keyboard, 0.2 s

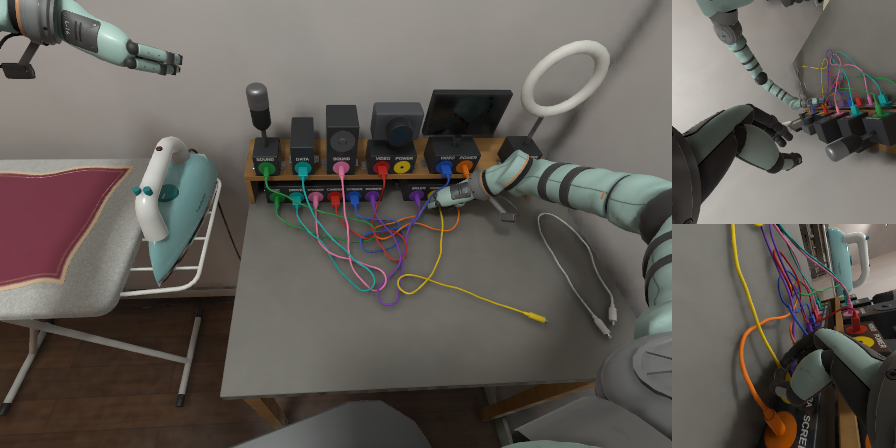R 270 591 518, -4 92 40, -100 -1 -8, 0, tips 15 31 90, 16 45 92, 6 38 53. L -237 225 465, 45 53 72, -85 0 53, 20, tips 13 -23 105, 18 -55 105, 4 -56 105. Base. Head -19 46. Camera 606, 3 79 62, 100 -3 0

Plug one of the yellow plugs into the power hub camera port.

R> w3
